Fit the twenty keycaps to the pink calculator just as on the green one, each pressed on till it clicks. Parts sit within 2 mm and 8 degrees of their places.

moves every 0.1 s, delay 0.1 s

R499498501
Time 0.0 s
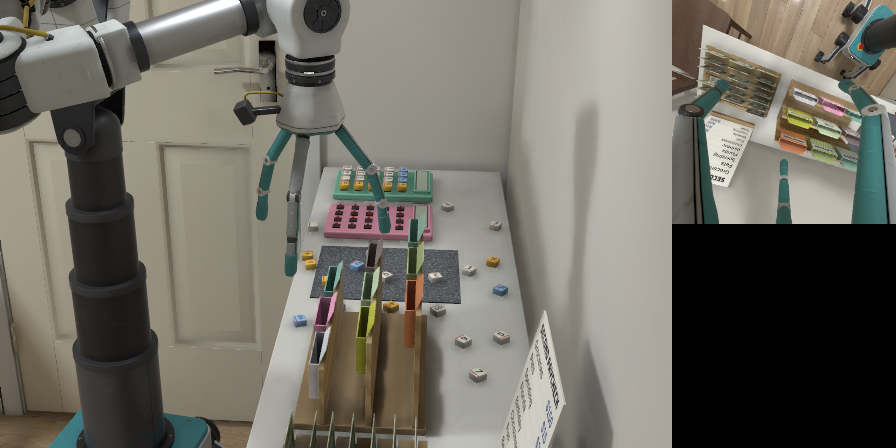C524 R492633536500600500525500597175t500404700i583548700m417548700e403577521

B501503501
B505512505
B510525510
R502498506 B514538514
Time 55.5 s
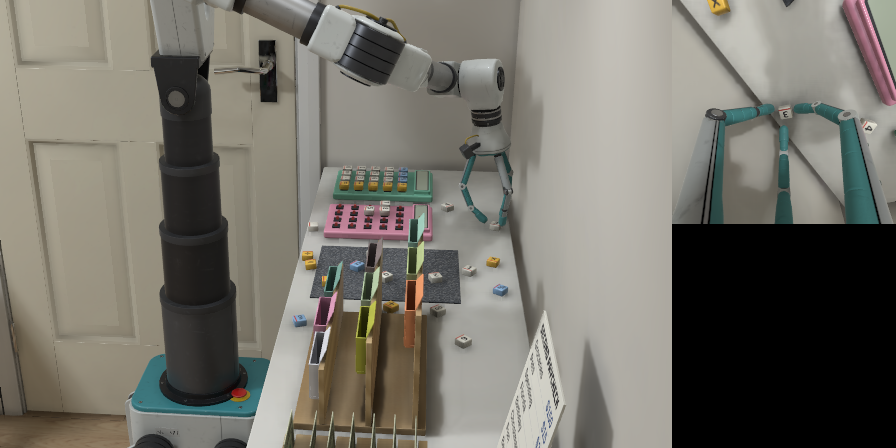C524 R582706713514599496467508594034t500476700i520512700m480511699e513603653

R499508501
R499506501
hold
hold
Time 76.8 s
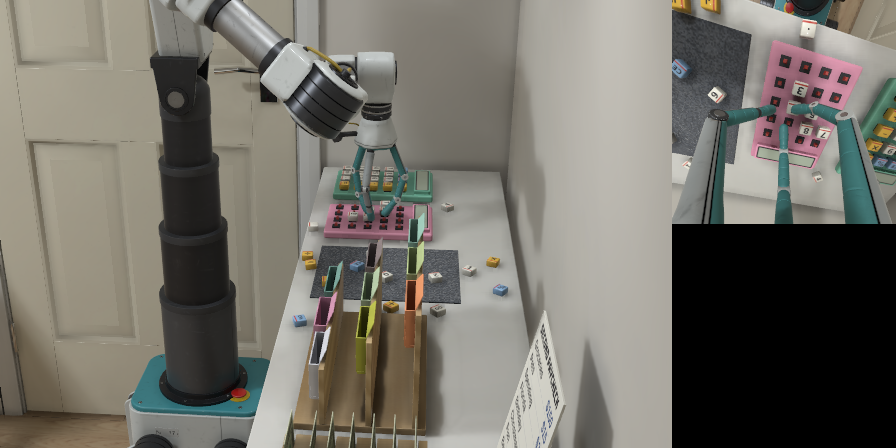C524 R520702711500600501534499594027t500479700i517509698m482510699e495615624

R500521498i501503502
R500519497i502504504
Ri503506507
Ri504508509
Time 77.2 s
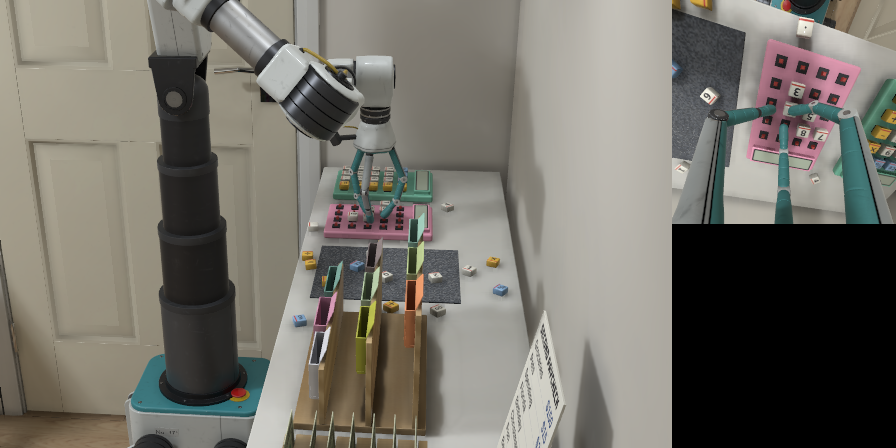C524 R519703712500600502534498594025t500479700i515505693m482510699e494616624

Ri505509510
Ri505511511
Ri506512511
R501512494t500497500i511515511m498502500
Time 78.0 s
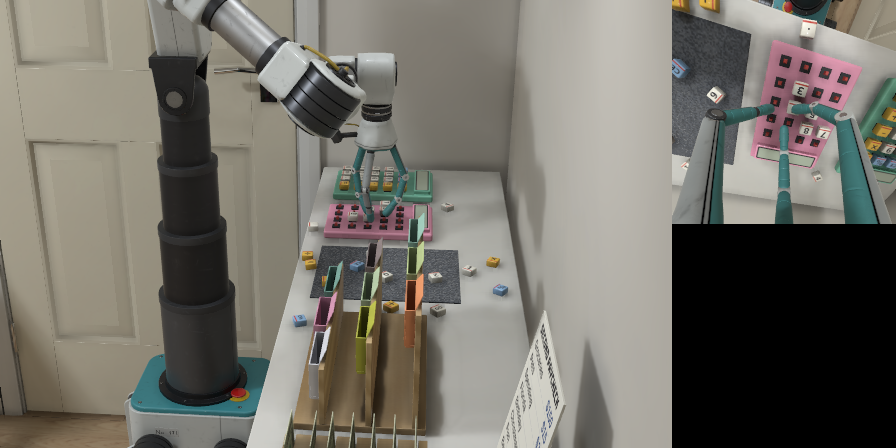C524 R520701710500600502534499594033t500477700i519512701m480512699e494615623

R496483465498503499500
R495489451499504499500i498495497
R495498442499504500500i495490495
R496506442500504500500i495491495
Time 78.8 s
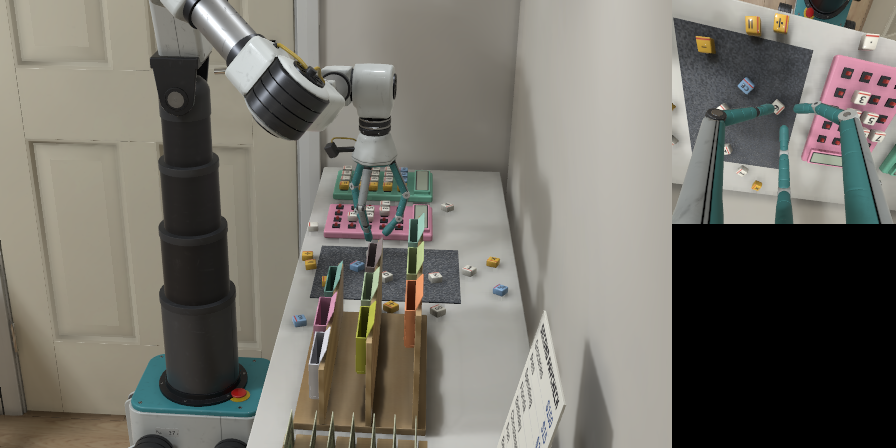C524 R518701682500600501541499591034t500477700i520512699m480512699e481608601

R499511496
hold
R499503501
hold
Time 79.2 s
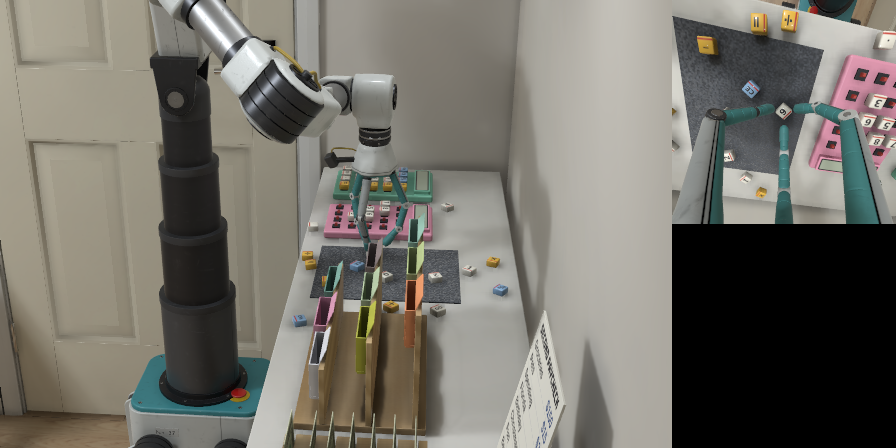C524 R518704681500600500541500591034t500477700i520512699m480512699e480609601

hold
hold
R499501501500499500500
R500502500
R500506500
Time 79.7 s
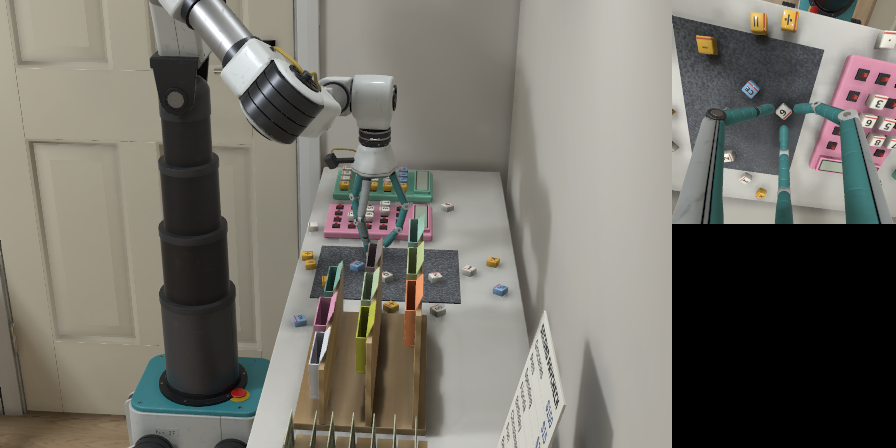C524 R518705681500600500541500591034t500477700i520512699m480512699e480609602

R500508500500499500500
R499509501e500500500
R499508501
R499506501
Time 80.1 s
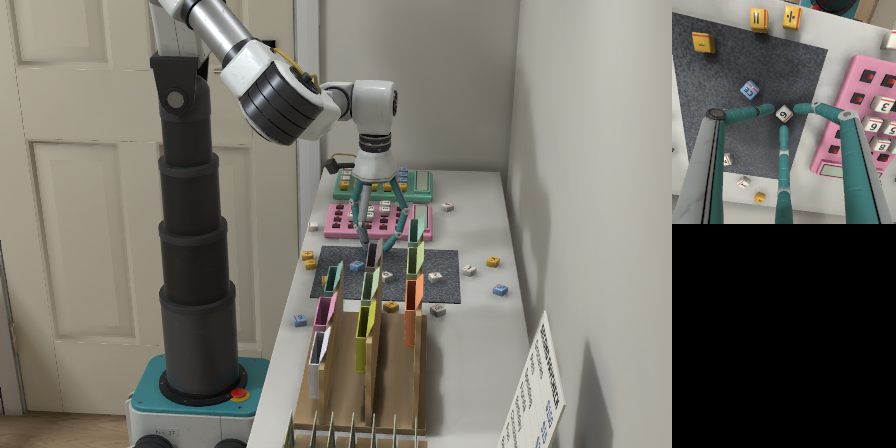C524 R518707681500600500540500592034t500477700i520512699m480512699e480610602

hold
R499501501
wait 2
Rt500505500i496498500m504497500
hold
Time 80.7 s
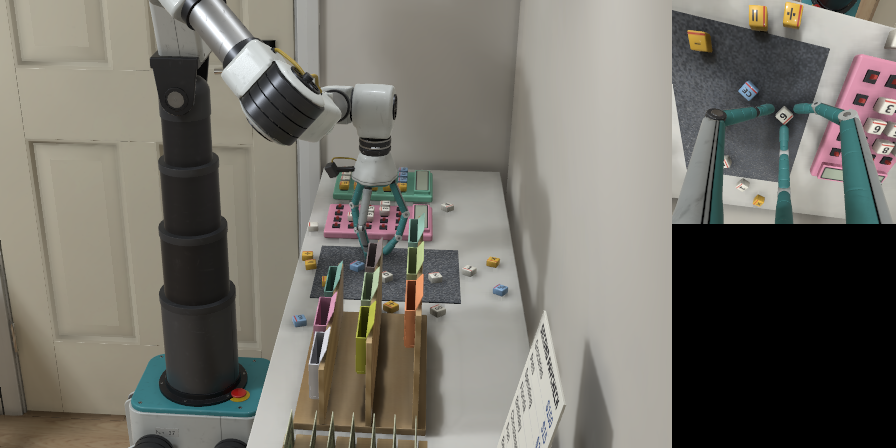C524 R518709681500600500540500592034t500477700i520512699m480512699e480610602

Rt500505500i496498500m504497500
Rt500505500i496498500m504498500
Rt500505500i496498500m504498500
Rt500502499i499499499m502499499
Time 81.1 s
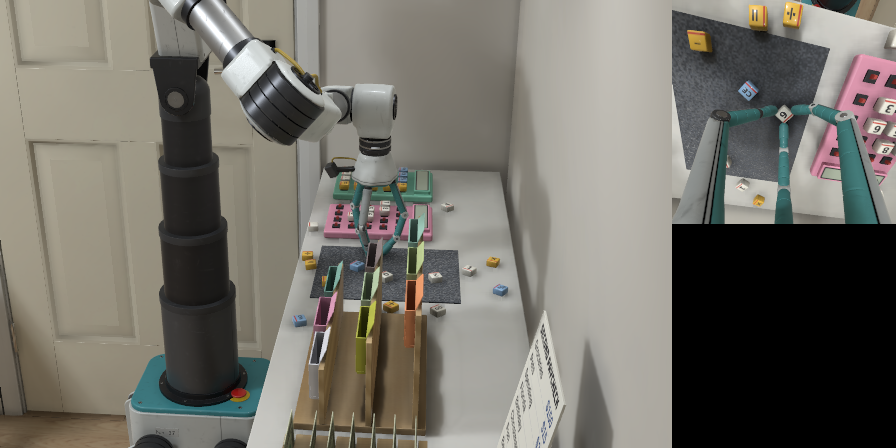C524 R518709681500600500540500592023t500482700i516510699m484509700e480610602

Rt500502499i497498499m504498499
hold
R499498501m503498499
R499496501
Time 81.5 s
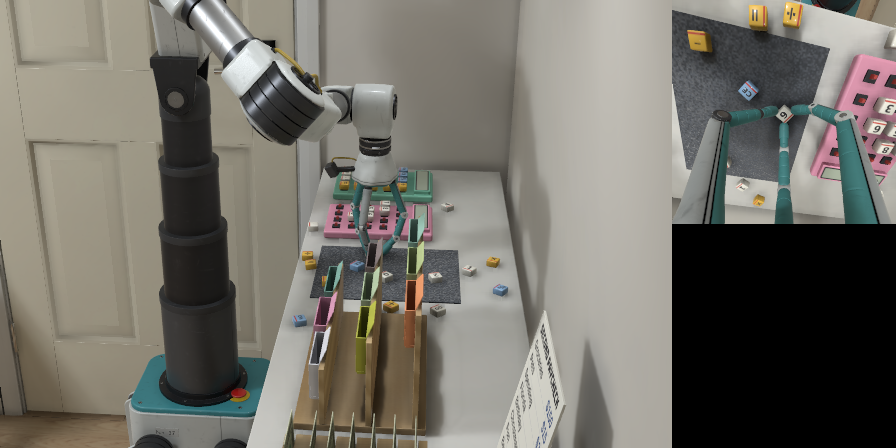C524 R518709681500600500540500592022t500483699i516509699m485509700e480610602

R499491502500498500500
R500485505500494500500
R501481509500485500500
R502480515500474500500
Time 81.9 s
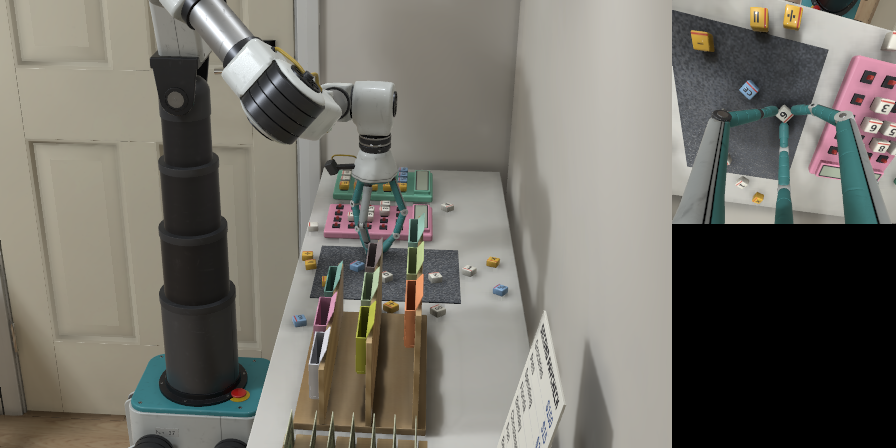C524 R518707681500600500538500592022t500483700i516509700m485509700e480609602

R503481521500462500500
R504483527500453500500
R505486530499446500500e529484518
R505488531499443500500e531483521
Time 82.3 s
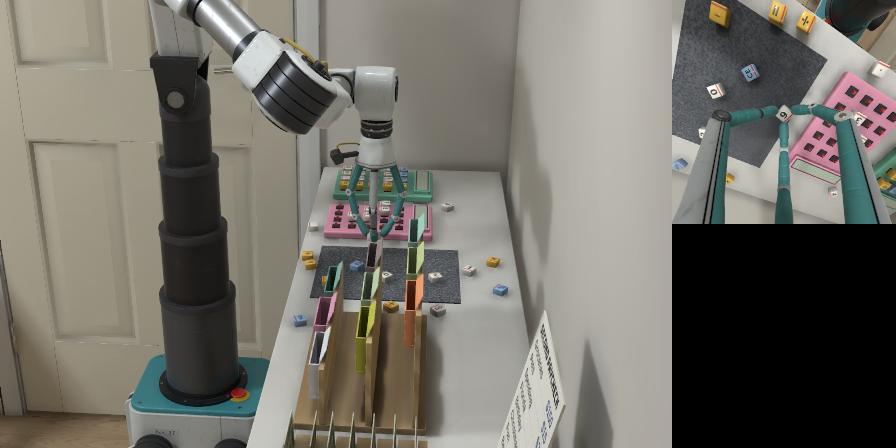C524 R520701687500600500498500600022t500483700i516509700m485509700e488605606

R505490532499442500500e530482522
R504491532500442500500e528483523
R504492532500441500500
R504494532500441500500i496499499
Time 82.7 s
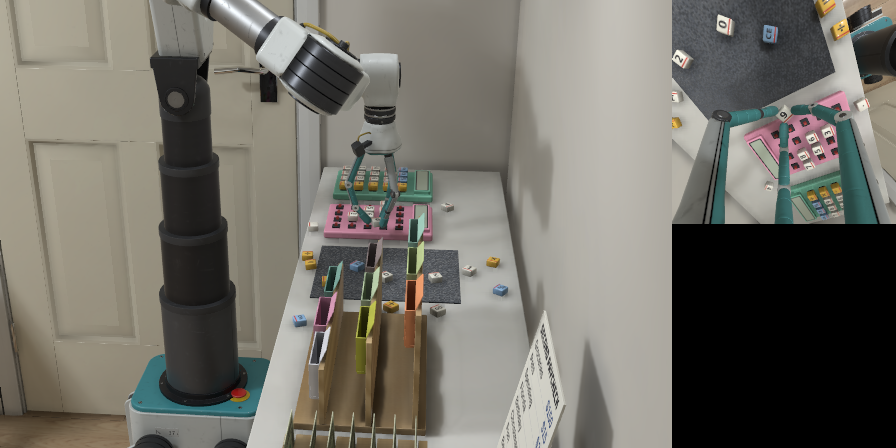C524 R521698696500600500446500584022t500483700i516509700m485509700e496601612

R505496531500441500500
R505497531500442500500
R504499530500446500500
R504501526500452500500
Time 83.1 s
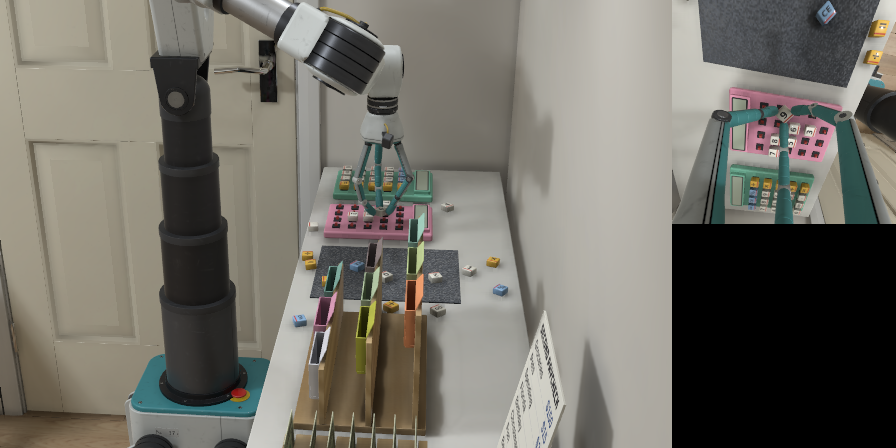C524 R523697705500600500407500536022t500483700i516510700m485509700e504596621

R503504522500461500500
R502507515500472500500
R501508510500482500500
R500508505
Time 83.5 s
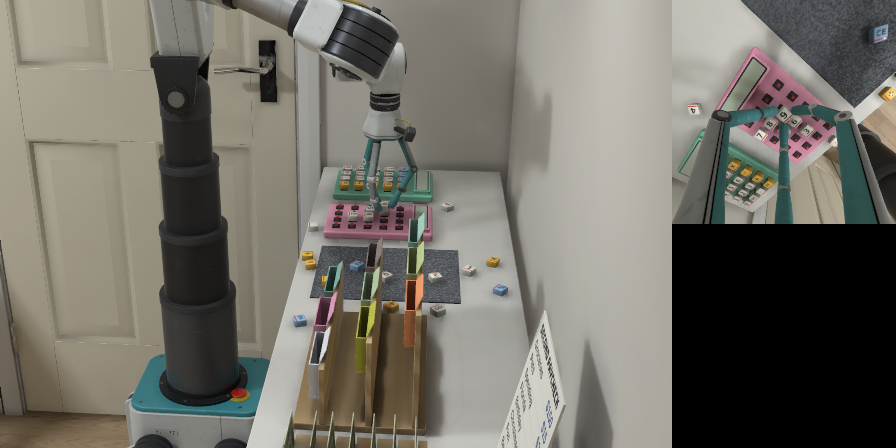C524 R524698713500600500401500490022t500483700i516510700m485509700e509593628

R499507503
R499505501
hold
hold
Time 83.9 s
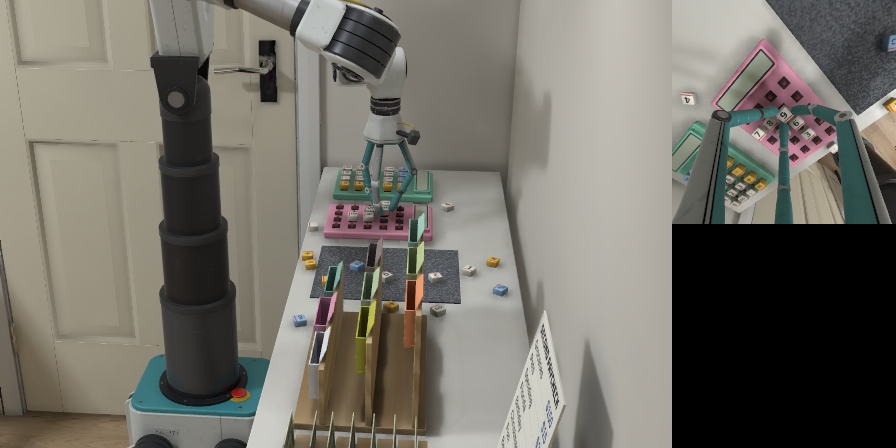C524 R524700714500600500402500482022t500483700i516510700m485509700e509594630

hold
hold
R500501502500499500500
R500502502
R500504502
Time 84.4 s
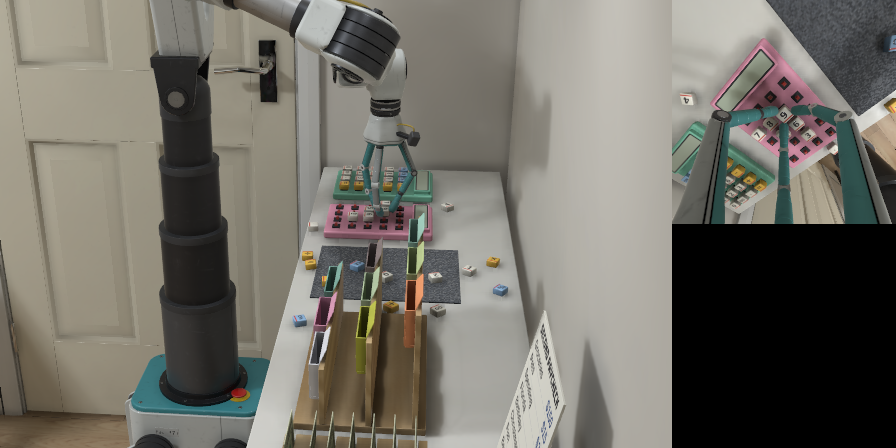C524 R525701714500600500402500482022t500483700i516510700m485509700e509594630

R499504502500499499500
R499505501
R499504501
R499504501500500500500
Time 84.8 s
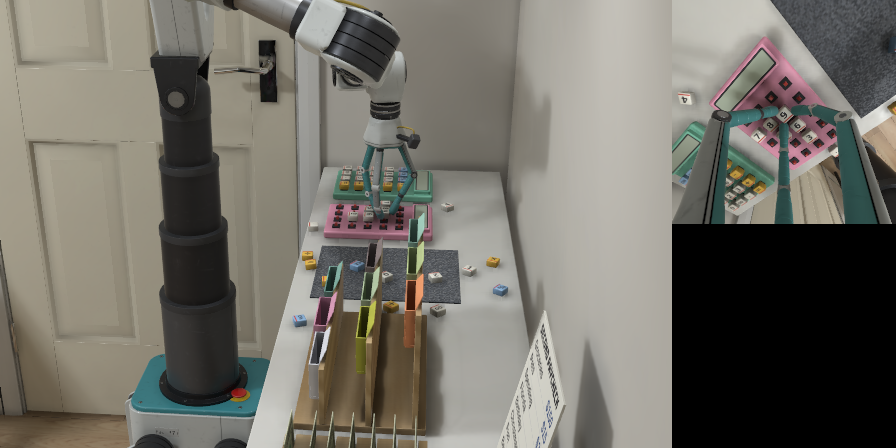C524 R525703714501600500402501481022t500483700i516510700m485509700e509595631

R499504501
hold
R499502501
hold
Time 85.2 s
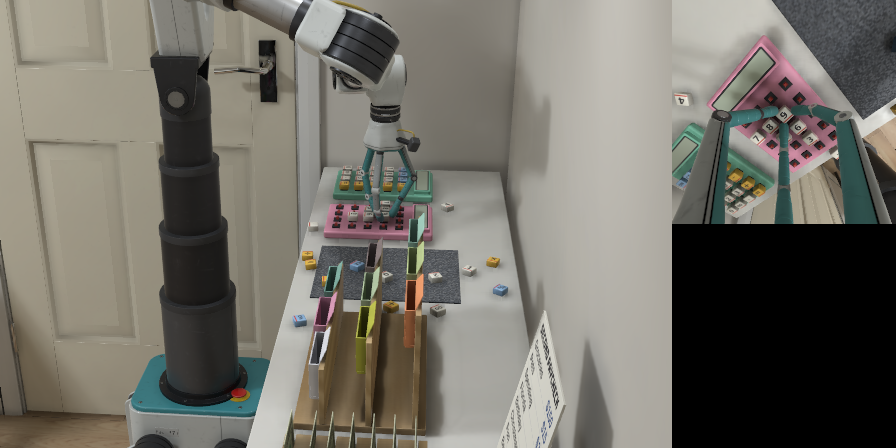C524 R525704714500600500402500481022t500483700i516510700m485509700e509596631

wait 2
Rt500501500i498499500m502499500
Rt500501500i500500501m500500501
Rt500499500i501501500m499501500
Rt500498500i501501500m498501500
Rt500497500i502501500m497501500
Rt500498500i501501500
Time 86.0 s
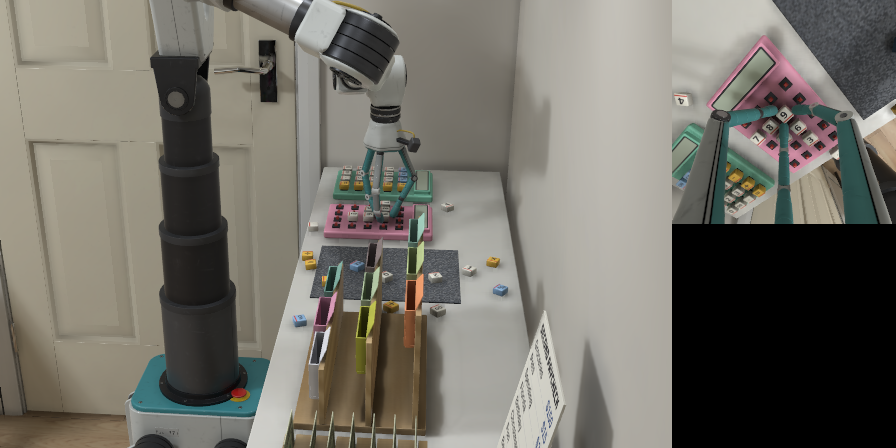C524 R525704714500600500402500481026t500480700i518511700m484509699e509596631

hold
Ri499500500m497502501
R499497501m496503501
R499494501
R499490500
R500487499m496503501
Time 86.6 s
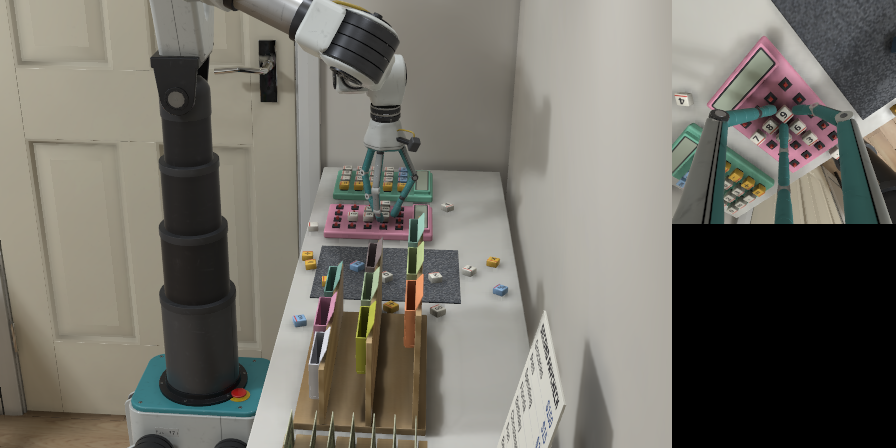C524 R525703714500600500402500481026t500480700i517511700m484509700e509596631

R503488496m497502500
R508492491i500499500m501499500
R510496489
R509500490m502499500
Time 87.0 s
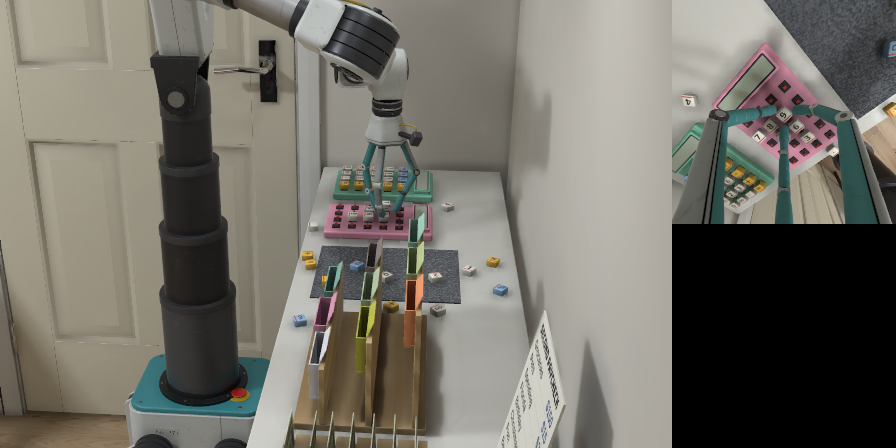C524 R526700712500600500402500481029t500480700i517511700m481511700e509594629

R506506493i501500500
R503512497e499503500
R500517499
R499520499m500499500
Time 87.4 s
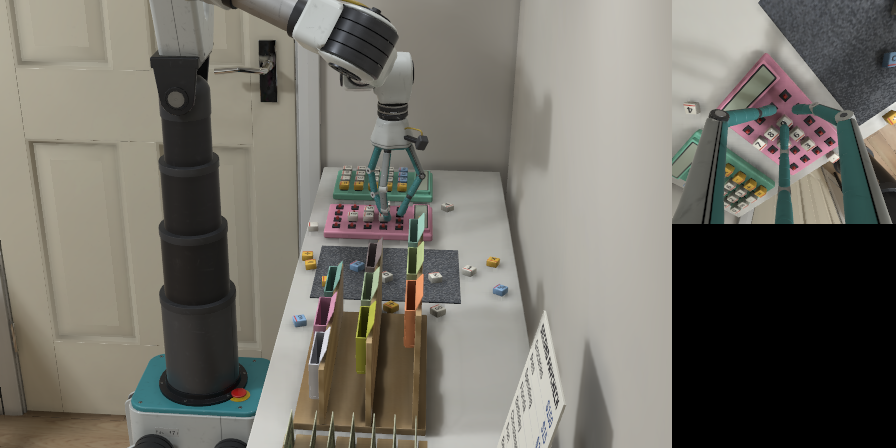C524 R528702710500600501402500480028t500480700i518510700m483511699e509594628

R499521498
R500519497
Rm495498506
Rm494498508
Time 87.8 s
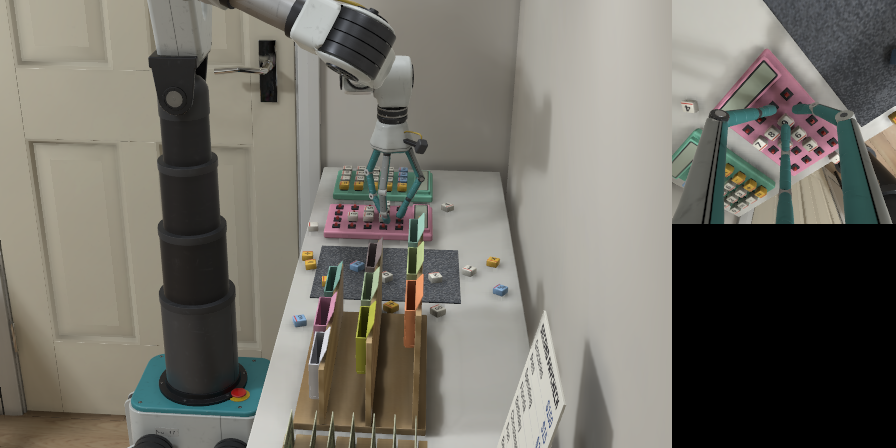C524 R528703711500600502402500480026t500480700i518511700m486511693e508594628

Rm493498510
Rm491498510
Rm490498511
R501512494t500497499i502501499m485500510
